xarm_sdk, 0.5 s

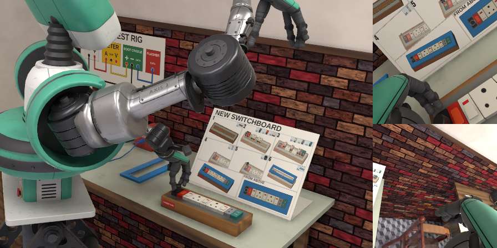R 475 -147 607, 0 0 -100, 100 0 0, 96, tips 15 -12 123, 21 106 124, 4 106 125, -13 107 122, -28 104 102. L 421 235 74, 1 0 -100, -85 -53 -1, 30, tips 15 -24 124, 24 -69 125, 6 -69 126, -10 -41 66, -21 -39 60. Base. Camera -129 -1068 744, 38 87 -31, 92 -38 6
right.set_servo_cartesian([474.6, -147.5, 606.6, 180.0, 0.0, 90.0])
right.set_gripper_position(850)
right.move_thumb(14.9, -12.0, 123.1)
right.move_index(21.1, 105.7, 124.2)
right.move_middle(3.9, 106.3, 125.3)
right.move_ring(-12.5, 106.7, 121.6)
right.move_little(-28.1, 104.4, 102.2)
left.set_servo_cartesian([420.8, 234.9, 74.4, -179.7, -0.2, -58.0])
left.set_gripper_position(263)
left.move_thumb(14.8, -24.4, 124.4)
left.move_index(23.7, -68.9, 125.3)
left.move_middle(6.4, -69.3, 125.6)
left.move_ring(-9.7, -40.6, 65.9)
left.move_little(-21.4, -38.6, 59.8)
base.move(0.0, 0.0, 0.0)

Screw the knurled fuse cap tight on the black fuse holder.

right.set_servo_cartesian([474.7, -147.4, 606.6, 180.0, -0.1, 90.0])
left.set_servo_cartesian([418.6, 233.8, 73.6, -179.8, 0.7, -24.8])
left.set_gripper_position(269)
left.move_thumb(14.7, -24.1, 124.3)
left.move_index(23.6, -69.0, 125.3)
left.move_ring(-9.7, -40.5, 65.1)
left.move_little(-21.2, -38.6, 59.9)
